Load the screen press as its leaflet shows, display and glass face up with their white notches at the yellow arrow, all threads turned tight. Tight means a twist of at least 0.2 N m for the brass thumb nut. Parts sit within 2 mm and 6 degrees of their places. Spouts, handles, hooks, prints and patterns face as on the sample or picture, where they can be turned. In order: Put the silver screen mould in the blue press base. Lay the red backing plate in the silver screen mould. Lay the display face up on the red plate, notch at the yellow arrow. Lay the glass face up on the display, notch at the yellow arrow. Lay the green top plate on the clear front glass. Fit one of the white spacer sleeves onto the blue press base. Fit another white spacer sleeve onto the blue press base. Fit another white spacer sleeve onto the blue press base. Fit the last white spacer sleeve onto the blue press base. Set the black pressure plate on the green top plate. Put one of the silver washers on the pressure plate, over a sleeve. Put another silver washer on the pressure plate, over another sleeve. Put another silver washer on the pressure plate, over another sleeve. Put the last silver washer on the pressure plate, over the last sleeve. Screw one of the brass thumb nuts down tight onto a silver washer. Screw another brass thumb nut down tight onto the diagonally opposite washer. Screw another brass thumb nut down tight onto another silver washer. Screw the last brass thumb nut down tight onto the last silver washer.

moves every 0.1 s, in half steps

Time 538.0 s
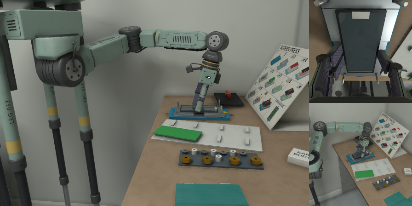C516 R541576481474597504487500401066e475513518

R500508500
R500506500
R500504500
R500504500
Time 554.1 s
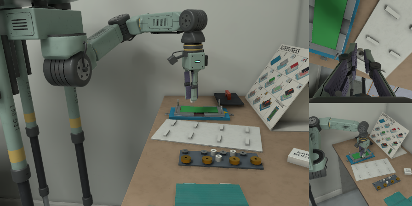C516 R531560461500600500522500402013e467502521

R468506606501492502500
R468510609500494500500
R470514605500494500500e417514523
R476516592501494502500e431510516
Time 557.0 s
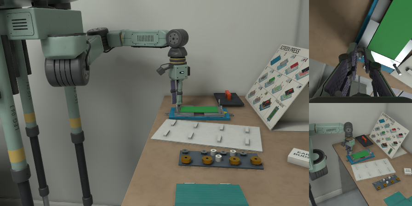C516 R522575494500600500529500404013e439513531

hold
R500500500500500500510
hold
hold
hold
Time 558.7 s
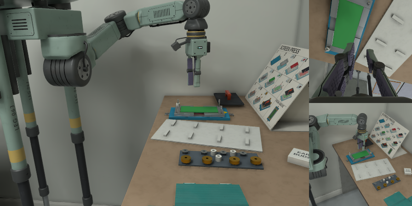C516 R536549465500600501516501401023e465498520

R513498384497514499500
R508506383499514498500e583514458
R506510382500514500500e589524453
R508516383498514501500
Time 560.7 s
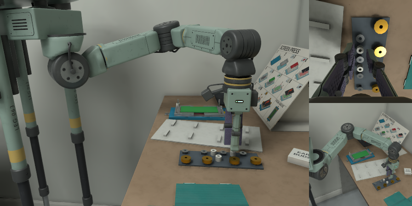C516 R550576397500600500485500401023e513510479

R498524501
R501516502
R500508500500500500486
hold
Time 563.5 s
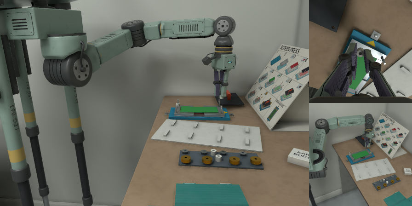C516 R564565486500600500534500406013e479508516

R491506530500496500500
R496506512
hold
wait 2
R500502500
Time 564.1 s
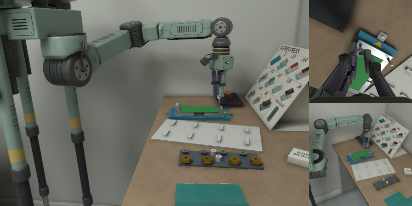C516 R563566489500600500535500406013e477508518

R500506500
R500510500
R500510500
R500510500
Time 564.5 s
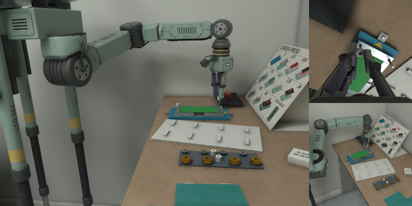C516 R563568489500600500535500406013e477509518

R500508500
R500510500
R500510500
R500510500
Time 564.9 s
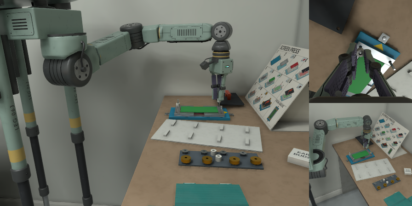C516 R563570489500600500535500406013e477510518

R500510500
R500510500
R500510500
R500510500
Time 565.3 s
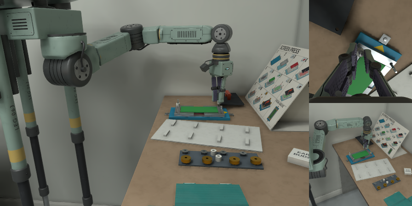C516 R563572489500600500535500406013e478511518

R500510500
R500510500
R500510500
R500508500
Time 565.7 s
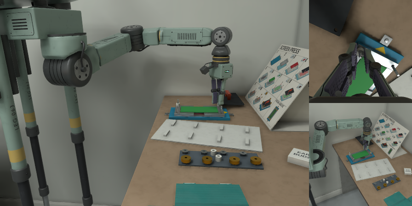C516 R563574489500600500535500406013e478512519

hold
hold
R500502500500500500510
R500502500500500500509
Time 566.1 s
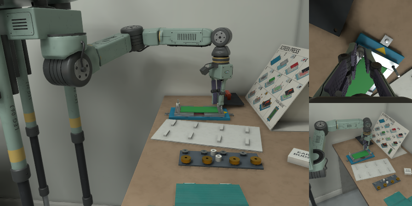C516 R563575489500600500535500406015e478513519

hold
hold
R500492500
R500480500
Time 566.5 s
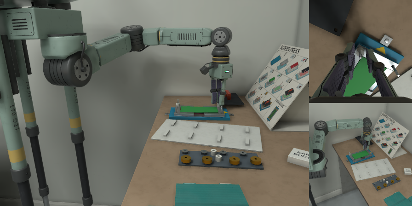C516 R563574489500600500535500406022e477512519

R499462498
R494440495
R479430480
R460430459
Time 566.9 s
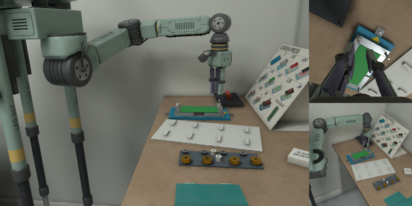C516 R560561486500600500535500406022e476506518

R443444437500502500497
R434460421500504500500
R433476413499506503500
R435486404499510503500
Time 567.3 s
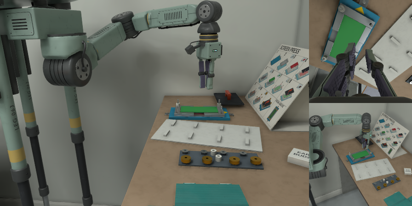C516 R545553468500600501532501405019e471500518

R443496399498512501500
R451502393498514501500e531512489
R460508392498514501500e549518479
R469514388498516501500
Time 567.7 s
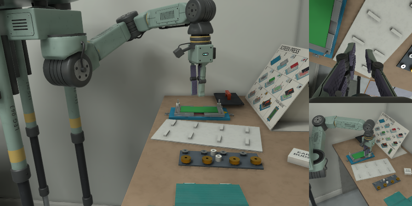C516 R535553445500600501522500402019e476500515

R477516385498516501500
R486520384498516501500
R497524386498518501500
R505528387498518501500
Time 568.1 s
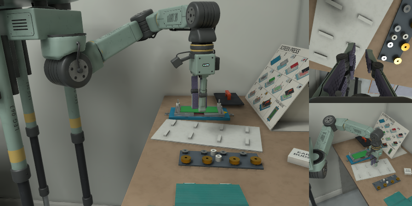C516 R533558420500600501509501400019e492499503

R513532387498516501500
R518536391499516498500
R523540402499514498500
R523544417499512498500
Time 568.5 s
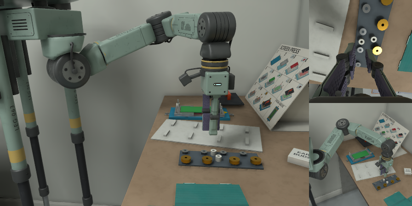C516 R537566397499600501497501400019e507502485

R519540443499510498500
R512532468
R507520488
hold
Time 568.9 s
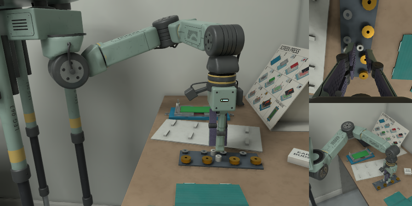C516 R539572391500600501494501400019e513506477

hold
hold
R500500500
R500502500
R500514500
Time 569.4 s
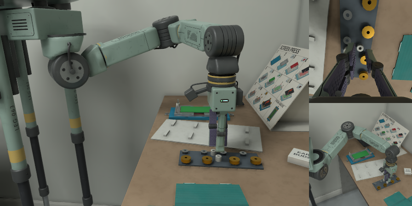C516 R539572391500600500494500400019e513506477

R500524500
R502526499
R500524500
R500516500
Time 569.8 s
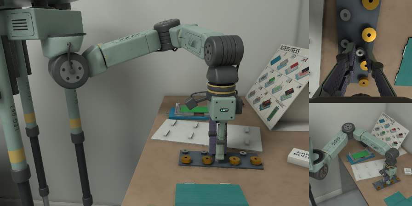C516 R539578391500600500494500400019e513509477

R500508500500500500490
hold
hold
R501500502
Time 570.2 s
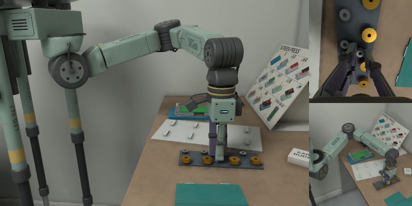C516 R539579391500600500494500400014e514509477

hold
hold
R500498500500500500495
R500488500
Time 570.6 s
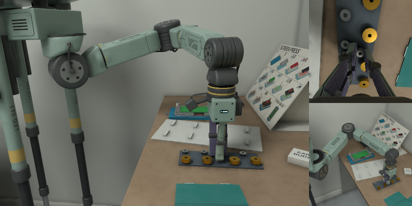C516 R539578391500600500494500400013e513509477

R499476506
R493464529
R485458556
R480460584498498501500
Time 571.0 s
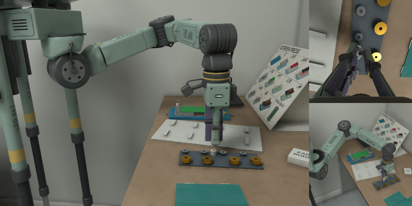C516 R537570400501600500494500400013e509506483

R475470602499496503500e438480586
R473476613501496502500
R471482614501496502500
R471486614501496502500
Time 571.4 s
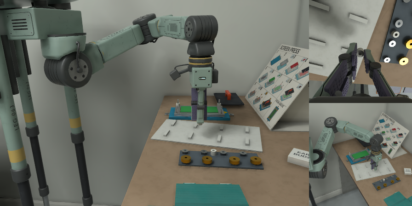C516 R531565424500600499498499400013e494503503

R471490614501496502500
R472492616501496502500
R472494616501496502500
R472498616
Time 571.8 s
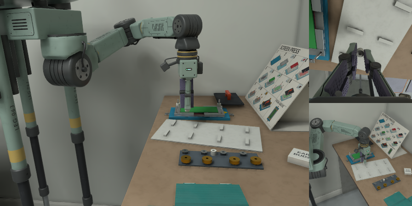C516 R525564449500600499500499400013e472506520

R472500611503498501500
R474504600503496501500
R479508587
R486510561501498502500
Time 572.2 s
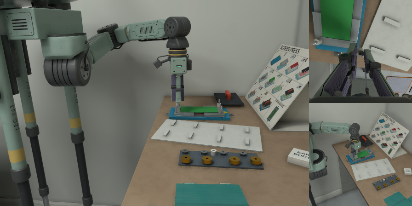C516 R520565470500600500503500400013e453510528

R492510534
R499508516
hold
R500500500
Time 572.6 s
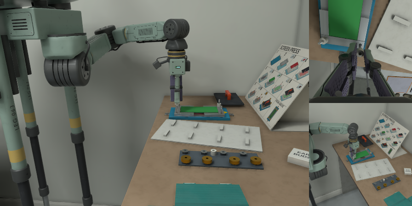C516 R519566473499600500503500400013e449512529

hold
hold
R500504500
R500508500
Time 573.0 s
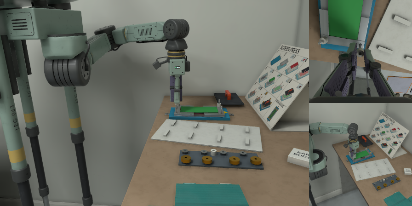C516 R519566473499600500503500400013e449512529

R500510500
R500512500
R500512500
R500510500
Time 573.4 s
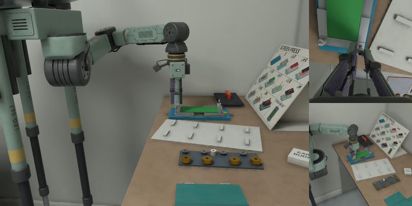C516 R519569473499600500503500400013e449513529

R500508500
R500510500
R500510500
R500510500
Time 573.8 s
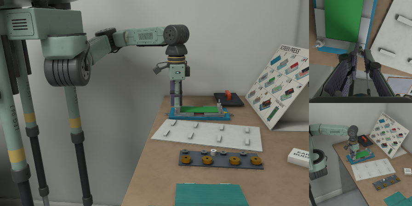C516 R519571473499600500503500400013e449514529

R500510500e498500501
R500510500e498500501
R500510500e498502501
R500510500e498504501
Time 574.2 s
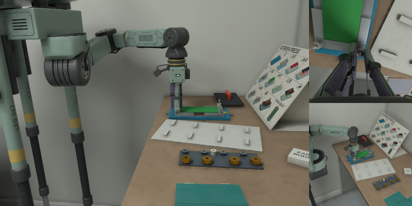C516 R519573473499600500503500400013e449515530

R500510500e497502502
R500508500
R500506500
hold
hold
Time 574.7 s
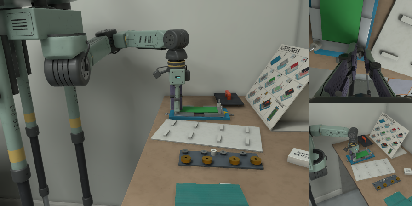C516 R519574473499600500503500400013e449515530

R500502500500500500510
hold
hold
hold
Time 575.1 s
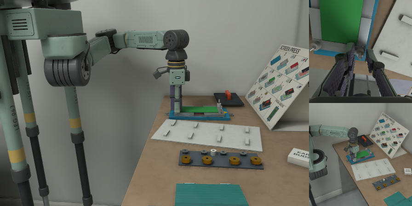C516 R519575473499600500503500400023e449515530

R500492500
R500480500
R502460499
R504438495
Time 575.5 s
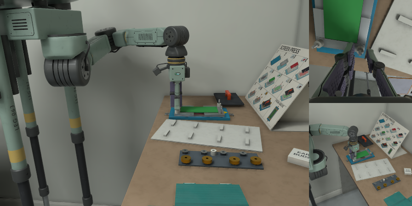C516 R519572473500600500503500400023e449513529

R511424478
R523424455500504500500
R533438431500506500500
R541456411500506500500
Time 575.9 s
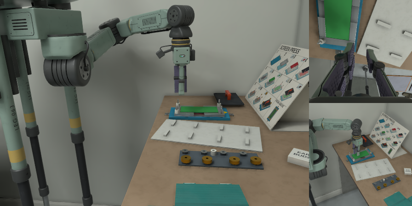C516 R524554464500600500501500400023e458504525

R543474396500508500500
R539490391500508500500
R535502391497508499500e588480440
R530512388497508499500
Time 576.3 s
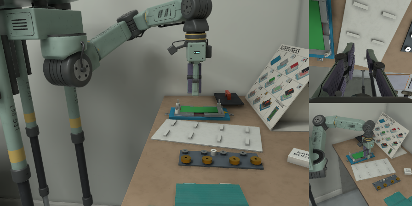C516 R533551440499600500494500400023e479498512

R525522391499506498500
R520530392499506498500e585516432
R514538393499508498500e585540432
R510548394499508498500e576540431
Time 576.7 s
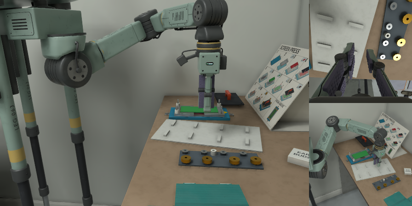C516 R537557416499600500489500401023e498501497

R507556408499506498500
R504558425499504498500
R501554451
R499542477497502499500
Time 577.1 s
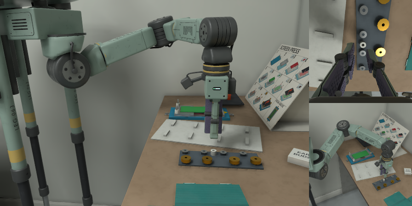C516 R538569400500600501486501401023e509507485

R500524493
R500510500
R501504502500500500500
hold
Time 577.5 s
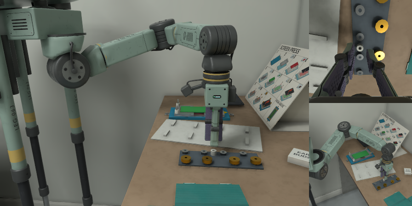C516 R538572399500600500485500401023e510509485

R500500500
R500506500
R500518500
R500526500
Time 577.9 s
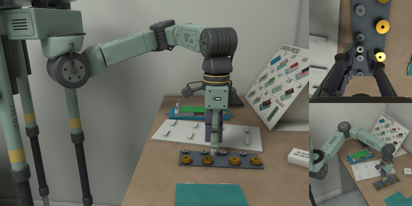C516 R538574399500600500485500401023e510510485

R500526500
R498520501
R500512500
R500506500500500500486
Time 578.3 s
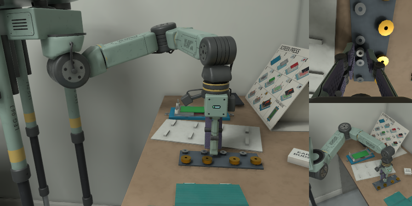C516 R538579399500600500485500401023e510512485

hold
hold
hold
hold
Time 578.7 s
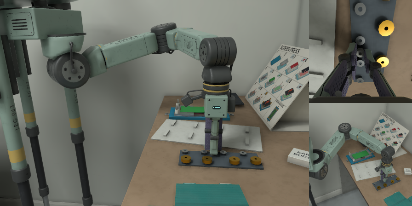C516 R538579399500600500485500401014e510512485

hold
R500500500500500500495
hold
R502496503
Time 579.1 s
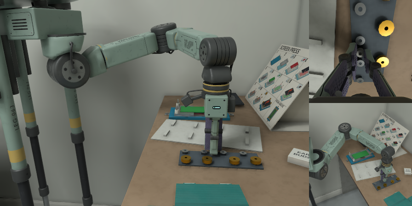C516 R538579399500600500485500401013e510512485

R503488512500498500500
R510478532500496500500
R517474554500494500500
R526474577500490500500
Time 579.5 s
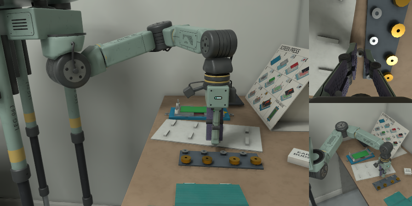C516 R541574408500600500489500401013e507510490

R531472595500488500500
R533472606500488500500
R533478606501488502500
R536480609503486501500
